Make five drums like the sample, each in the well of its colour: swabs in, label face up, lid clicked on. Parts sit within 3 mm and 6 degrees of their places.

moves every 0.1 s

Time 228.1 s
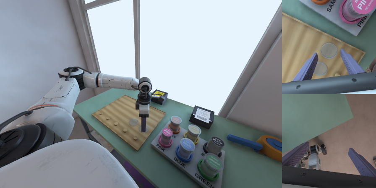C531 R614561199500600499530499405128e596526134 L504615349500600500494500400073e430538343

L501516499
L501519499
L501517500
L500510500
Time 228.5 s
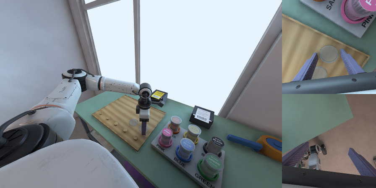C531 R614561199500600499530499405128e595526134 L504623349500600500494500400073e431540343

L500503500
hold
hold
L500500500500501500484
hold
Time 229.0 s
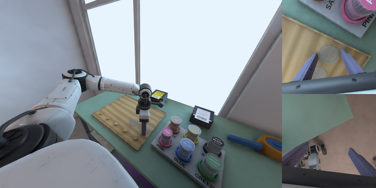C531 R614561199500600499530499405128e595526134 L504623349500600500493500400073e431541343

hold
hold
hold
hold
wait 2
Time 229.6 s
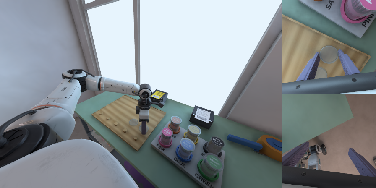C531 R614561199500600499530499405128e595526134 L504623349500600500493500400060e431541343

L500489500
L501476499
L504464497
L509458493
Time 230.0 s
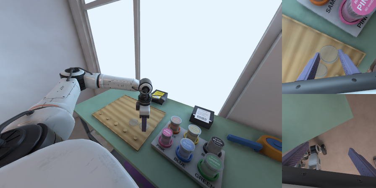C531 R614561199500600499530499405128e596526134 L505614348500600500493500400060e430539343

L516458487499500500500e514484503
L523463482
L529472478
L534480474
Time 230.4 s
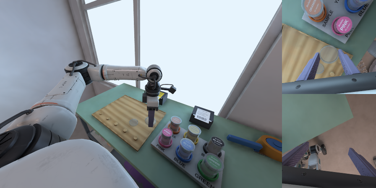C531 R614561199500600499530499405128e596526134 L514598341500600500493500400060e439532345

L536487472
L536493472
L530497476e533490499
L522499482
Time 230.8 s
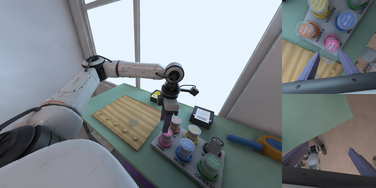C531 R614561199500600499530499405128e595526134 L529594329499600500493500400060e456528345

L512500491
hold
hold
L499500500
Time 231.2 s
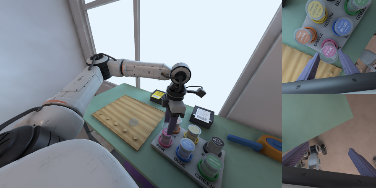C531 R614561199500600499530499405128e596525134 L532594327500600499493499400060e459527345

L500501500
L500507500501500500500
L500513499
L500514499
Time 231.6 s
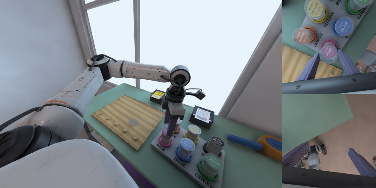C531 R614561199500600499530499405128e595526134 L532597326500600500494500400060e459528345

L500511500
L500510500
L500509500500500500510
L500506500500500500509
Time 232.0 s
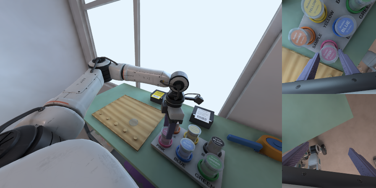C531 R614561199500600499530499405128e595526134 L532601326500600500493500400060e459530346

hold
hold
hold
hold
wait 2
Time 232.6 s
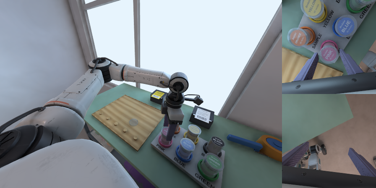C531 R614561199500600500530499405128e595526134 L532602326500600500493500400069e460530346

L500493500
L500487500500499500473
L500490500
L500496500
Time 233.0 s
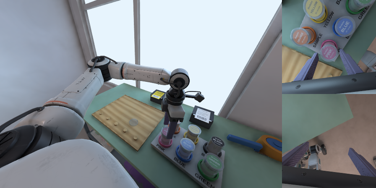C531 R614561199500600500530499405128e596526134 L532598326500600500494500400069e459529346

hold
hold
hold
L500501500
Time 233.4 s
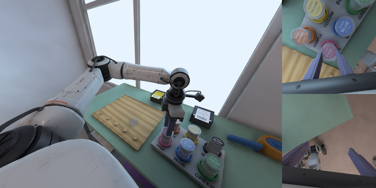C531 R614561199500600499530499405128e595526134 L532598326500600500494500400042e459529346

L500502500
L500503500
L500505500
L500506500
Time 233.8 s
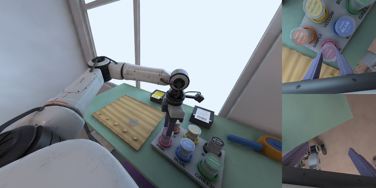C531 R614561199500600499530499405128e595526134 L532599326500600500494500400042e459529346

L500507500
L500511500
L500514500
L500515500
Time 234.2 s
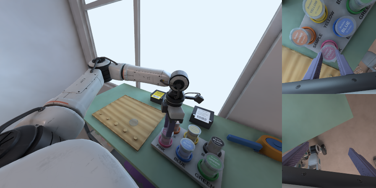C531 R614561199500600500530500405128e596526134 L532600327501600501494501400042e460530346

hold
L499515500
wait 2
L499505500
L498496501499500501530
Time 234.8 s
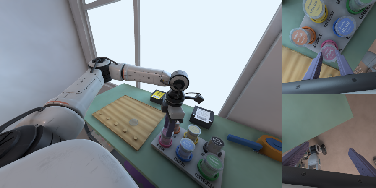C531 R614561199500600500530500405128e596526134 L532600327500600501494501400042e460530346

L492489505
L485485511
L473489520
L463495529e458502498
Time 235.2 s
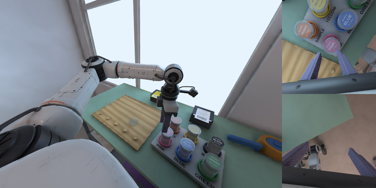C531 R614561199500600500530500405128e595525134 L525595332500600500494500400060e451529346

L458498533e454503495
L458500532
L459501532
L459504532
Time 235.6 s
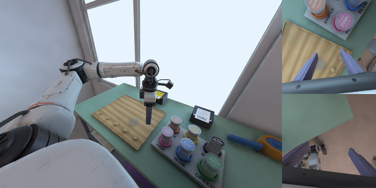C531 R614560199500600500530500405128e595525134 L507595346500600500494500400072e432532343

L459511531
L461518530
L468528525
L476537519
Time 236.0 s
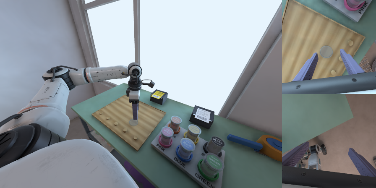C531 R614560199500600500530500405128e596525134 L491602358500600499494499400072e419538338

L486536511
L494530504
L499517501
hold
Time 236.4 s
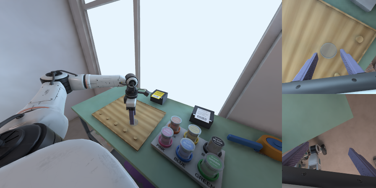C531 R614560199500600500530500405128e595525134 L487615361500600500494500400072e416541337

hold
hold
L501508500
L502516500500500499500
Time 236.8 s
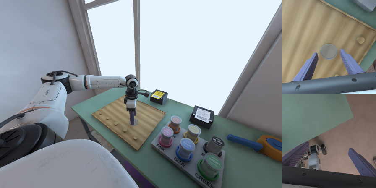C531 R614561199500600500530499405128e596525134 L487617361500600500494500400072e417541337

L501519500
L500516500
L500509500
hold
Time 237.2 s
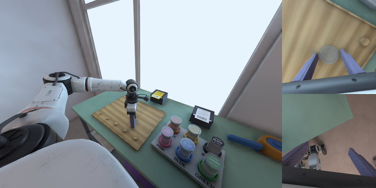C531 R614561199500600499530499405128e595525134 L487623361501600500494500400072e417542337

hold
L501500499500500500484
hold
L500500500
hold
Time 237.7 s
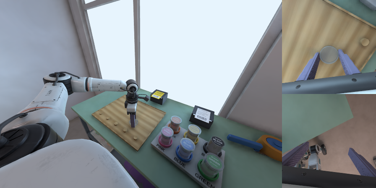C531 R614561199500600499530499405128e595525134 L488623361501600500494500400060e417542338

hold
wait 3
L500487500e500495499
L502473499e500493499
L506461497e503492501
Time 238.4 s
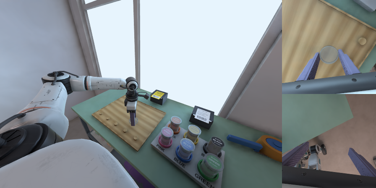C531 R614561199500600499530499405128e596526134 L488618361501600500494500400060e417541337

L512455494500500501500e508491504
L522456489e517487508
L531463484
L539473481
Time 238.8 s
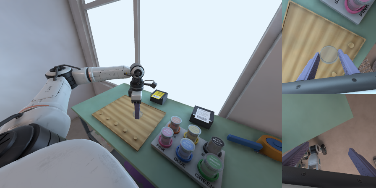C531 R614561199500600499530499405128e596526134 L497599357500600500494500400060e424536340

L543483479
L546491478
L547497478
L547499477
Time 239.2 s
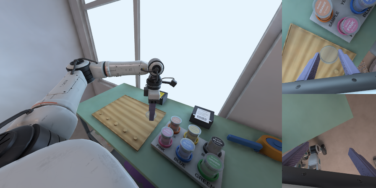C531 R614561199500600499530499405128e595526134 L516594347499600500494500400060e442531345

L547500477e545491503
L548500477e545492500
L547500477e546494497
L547500477e546496494
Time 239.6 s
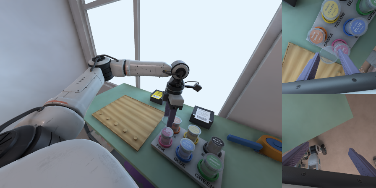C531 R614561199500600499530499405128e595526134 L537594337499600500494500400060e463528345

L547500477e547495490
L547501477
L547500478
L547500477
